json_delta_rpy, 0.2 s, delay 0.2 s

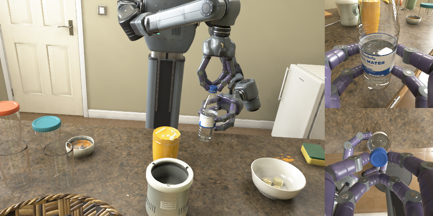R 671 163 217, -1 0 -100, -4 -100 0, 24, tips 22 -22 175, 22 22 175, -22 6 175, -22 -6 175. L 682 168 79, 67 -69 -28, -72 -70 0, 54, tips 22 35 175, 22 -39 175, -22 -35 175, -22 32 175. Camera 1575 -28 530, -91 1 -42, -2 100 6

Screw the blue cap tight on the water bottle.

{"right": {"position": {"x": 5.1, "y": 6.3, "z": -0.5}, "rotation": {"roll": 0.4, "pitch": 0.0, "yaw": -22.2}, "grip": 0.06}, "left": {"grip": 0.26}}
